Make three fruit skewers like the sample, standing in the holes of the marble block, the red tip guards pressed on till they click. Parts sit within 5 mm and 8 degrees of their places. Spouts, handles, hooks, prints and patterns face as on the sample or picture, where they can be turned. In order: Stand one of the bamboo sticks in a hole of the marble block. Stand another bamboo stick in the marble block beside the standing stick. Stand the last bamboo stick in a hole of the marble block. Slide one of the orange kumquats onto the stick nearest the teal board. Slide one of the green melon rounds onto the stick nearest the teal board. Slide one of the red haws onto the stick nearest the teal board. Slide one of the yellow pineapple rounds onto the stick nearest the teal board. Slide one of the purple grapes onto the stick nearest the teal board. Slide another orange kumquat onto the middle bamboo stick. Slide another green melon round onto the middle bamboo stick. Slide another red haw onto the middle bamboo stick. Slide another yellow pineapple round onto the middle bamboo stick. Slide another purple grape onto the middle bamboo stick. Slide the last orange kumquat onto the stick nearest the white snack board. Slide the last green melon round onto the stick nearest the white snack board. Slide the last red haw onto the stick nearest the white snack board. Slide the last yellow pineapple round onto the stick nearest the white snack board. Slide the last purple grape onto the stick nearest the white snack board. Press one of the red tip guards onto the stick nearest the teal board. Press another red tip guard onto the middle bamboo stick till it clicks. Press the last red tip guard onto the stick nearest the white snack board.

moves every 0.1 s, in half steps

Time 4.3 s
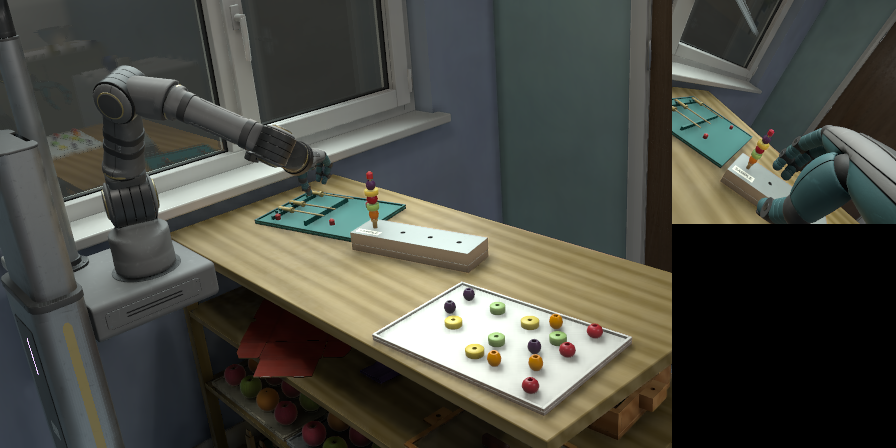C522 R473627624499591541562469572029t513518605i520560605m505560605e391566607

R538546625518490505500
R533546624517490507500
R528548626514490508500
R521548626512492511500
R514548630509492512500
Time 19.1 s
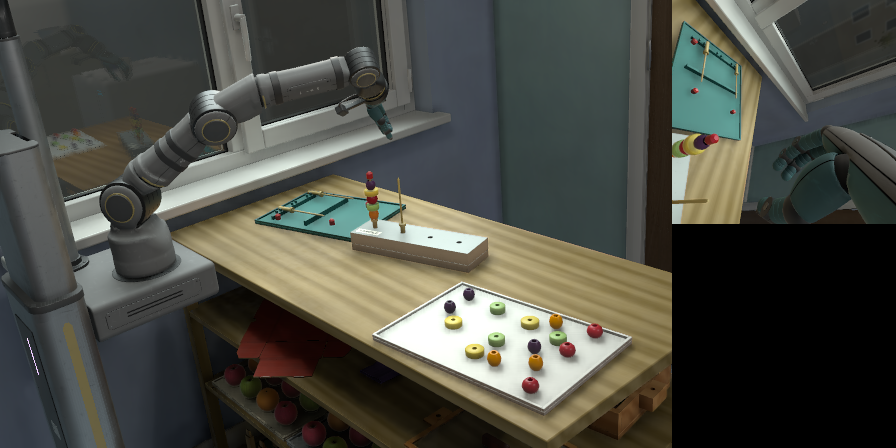C522 R515614664534594510493492599029t513518604i520560605m505560606e427586624

hold
hold
R501500503
R498500515504500505500
R491504552511504513500
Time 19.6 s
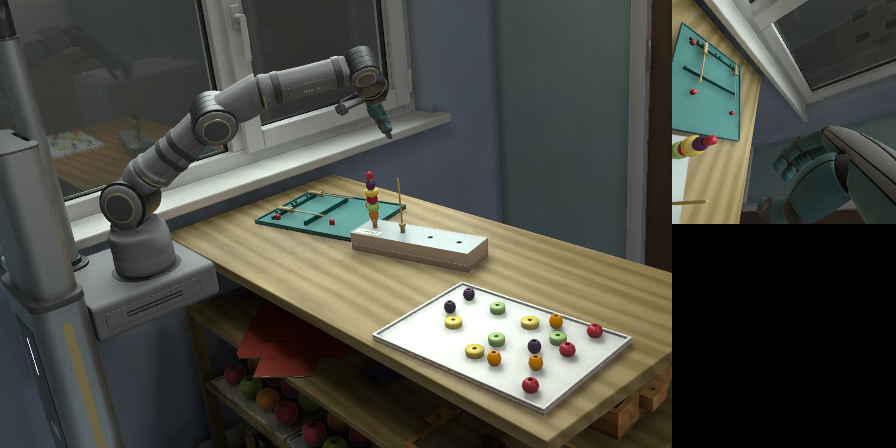C522 R514614665532594511493491599029t513518604i520560605m505560606e428586624

R480510608522508526500e508506539
R462514669534514542500e506506563
R442516717542520560500e503508584
R421512747546524574500e499508596
R402508759545528587500e490508604
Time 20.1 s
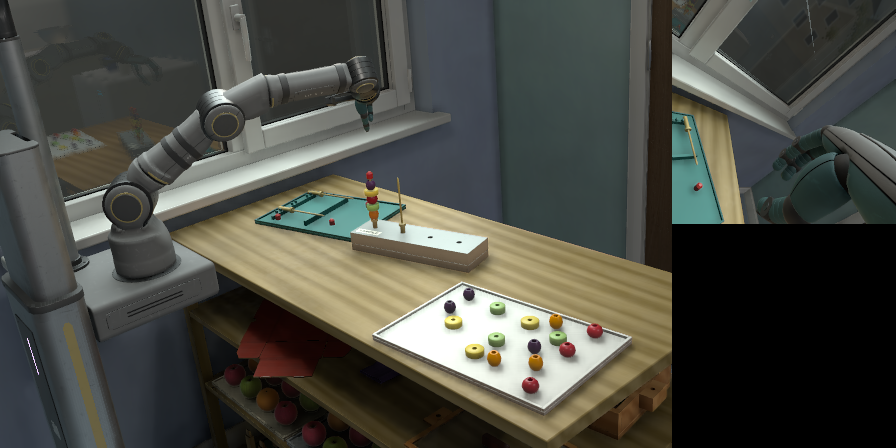C522 R505617700504595531510469595029t513519604i520560605m505560606e429588638

R387500753541528594500e480508606
R383496732536528596500e470508602
R390492700531526588500e465506591
R406492658523522577500e465506574
R429492614515518559500e471504555
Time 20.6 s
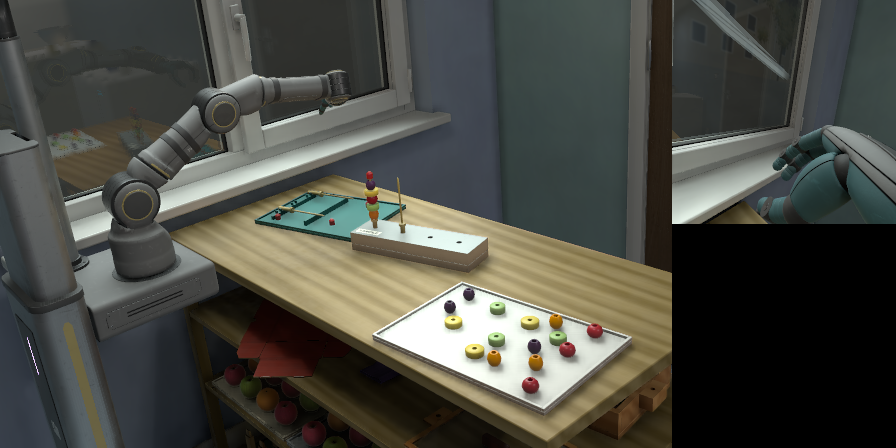C522 R478615751453567557553470579029t513519604i520560605m505560606e423590658

R455494569509510537500e480502535
R478494531
R492496509503502506500
hold
hold
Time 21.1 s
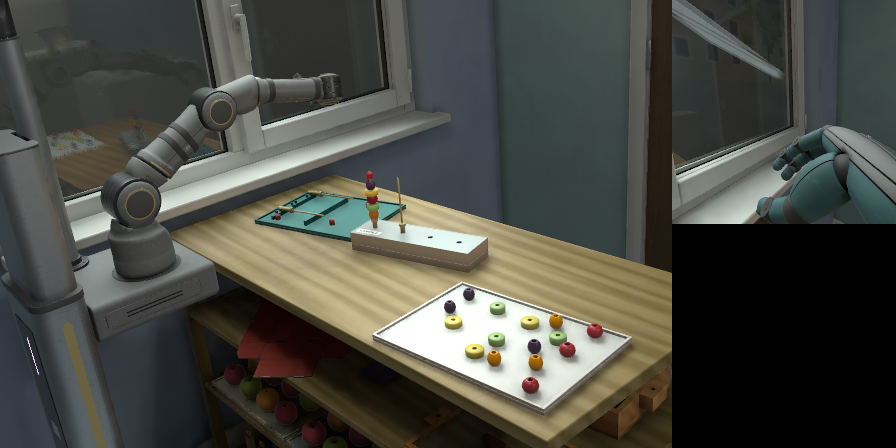C522 R473614758447559561559474576029t513519604i520560605m505560606e420590663

hold
hold
hold
R502500497
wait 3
R501502498
R501514498
